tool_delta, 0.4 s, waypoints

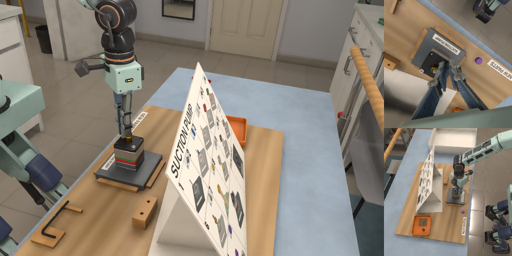R -143 444 669, 0 100 1, -54 -1 84, 8. Base. Camera 569, 3 54 84, 100 -6 0

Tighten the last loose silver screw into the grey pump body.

R501500499500500611492 B500500500
